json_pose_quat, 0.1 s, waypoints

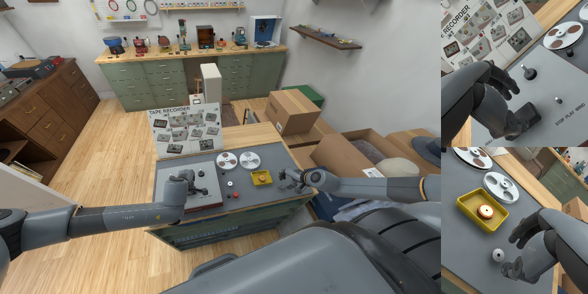R 354 -462 66, 0 0 -100, 100 -5 0, 35, tips 17 21 123, 26 73 125, 6 73 125, -13 40 67. L 465 -2 128, 4 0 -100, -97 23 -4, 44, tips 17 -16 123, 26 -77 124, 6 -77 125, -15 -78 121. Base. Head -19 49. Camera 123 -25 752, 62 -22 -75, -33 -94 0
{"right": {"position": [0.354, -0.462, 0.066], "rotation": [0.000, 0.723, 0.691, 0.002], "gripper": 0.035, "thumb": [0.017, 0.021, 0.123], "index": [0.026, 0.073, 0.125], "middle": [0.006, 0.073, 0.125], "ring": [-0.013, 0.040, 0.067]}, "left": {"position": [0.465, -0.002, 0.128], "rotation": [0.013, -0.621, 0.783, -0.013], "gripper": 0.044, "thumb": [0.017, -0.016, 0.123], "index": [0.026, -0.077, 0.124], "middle": [0.006, -0.077, 0.125], "ring": [-0.015, -0.078, 0.121]}, "base": [0.000, 0.000, 0.000], "head": [-0.340, 0.849]}

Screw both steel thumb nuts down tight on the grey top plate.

{"right": {"position": [0.355, -0.462, 0.066], "rotation": [-0.006, 0.723, 0.691, 0.003], "gripper": 0.036, "thumb": [0.017, 0.020, 0.123], "index": [0.026, 0.072, 0.125], "ring": [-0.013, 0.040, 0.068]}, "left": {"position": [0.466, -0.059, 0.138], "rotation": [0.008, -0.539, 0.842, -0.008], "index": [0.027, -0.078, 0.124], "ring": [-0.015, -0.077, 0.121]}, "head": [-0.333, 0.852]}
